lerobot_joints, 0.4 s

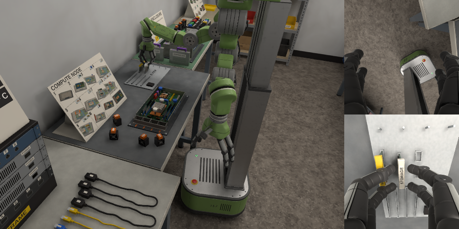R joints 15 9 41 53 133 130 -49, 546 -321 79, -1 0 -100, -97 23 1, 20, tips 19 -18 147, 18 18 147, -18 18 147, -18 -18 146. L joints 85 -15 76 55 68 -157 127, 115 607 179, 0 0 -100, 81 -58 0, 126, tips 18 74 147, 18 -74 147, -18 -74 147, -18 74 147. Torso joints 757. Base. Camera 197 1362 863, 8 -81 -58, -99 -13 4
{"right_j1.pos": 14.9, "right_j2.pos": 8.8, "right_j3.pos": 41.0, "right_j4.pos": 53.5, "right_j5.pos": 132.9, "right_j6.pos": 130.1, "right_j7.pos": -48.9, "right_grip.pos": 16, "right_thumb_x.pos": 18.6, "right_thumb_y.pos": -18.0, "right_thumb_z.pos": 147.0, "right_index_x.pos": 18.4, "right_index_y.pos": 18.0, "right_index_z.pos": 146.9, "right_middle_x.pos": -18.4, "right_middle_y.pos": 18.4, "right_middle_z.pos": 146.6, "right_ring_x.pos": -18.4, "right_ring_y.pos": -18.4, "right_ring_z.pos": 146.4, "left_j1.pos": 85.5, "left_j2.pos": -15.1, "left_j3.pos": 75.8, "left_j4.pos": 55.3, "left_j5.pos": 68.0, "left_j6.pos": -156.9, "left_j7.pos": 126.8, "left_grip.pos": 100, "left_thumb_x.pos": 18.4, "left_thumb_y.pos": 74.0, "left_thumb_z.pos": 146.6, "left_index_x.pos": 18.4, "left_index_y.pos": -74.1, "left_index_z.pos": 146.5, "left_middle_x.pos": -18.4, "left_middle_y.pos": -74.1, "left_middle_z.pos": 146.5, "left_ring_x.pos": -18.4, "left_ring_y.pos": 74.1, "left_ring_z.pos": 146.5, "t1.pos": 757.0, "forward.pos": 0.0, "left.pos": 0.0, "turn_left.pos": 0.0}

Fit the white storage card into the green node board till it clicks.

{"right_j1.pos": 15.0, "right_j2.pos": 9.0, "right_j3.pos": 38.7, "right_j4.pos": 54.0, "right_j5.pos": 135.2, "right_j6.pos": 127.0, "right_j7.pos": -46.9, "right_grip.pos": 16, "right_thumb_x.pos": 18.6, "right_thumb_y.pos": -18.0, "right_thumb_z.pos": 147.0, "right_index_x.pos": 18.4, "right_index_y.pos": 18.2, "right_index_z.pos": 147.0, "right_middle_x.pos": -18.4, "right_middle_y.pos": 18.7, "right_middle_z.pos": 146.7, "right_ring_x.pos": -18.4, "right_ring_y.pos": -18.7, "right_ring_z.pos": 146.4, "left_j1.pos": 85.5, "left_j2.pos": -15.1, "left_j3.pos": 75.8, "left_j4.pos": 55.3, "left_j5.pos": 68.0, "left_j6.pos": -156.9, "left_j7.pos": 126.8, "left_grip.pos": 100, "left_thumb_x.pos": 18.4, "left_thumb_y.pos": 74.0, "left_thumb_z.pos": 146.6, "left_index_x.pos": 18.4, "left_index_y.pos": -74.1, "left_index_z.pos": 146.5, "left_middle_x.pos": -18.4, "left_middle_y.pos": -74.1, "left_middle_z.pos": 146.5, "left_ring_x.pos": -18.4, "left_ring_y.pos": 74.1, "left_ring_z.pos": 146.5, "t1.pos": 757.0, "forward.pos": 0.0, "left.pos": 0.0, "turn_left.pos": 0.0}
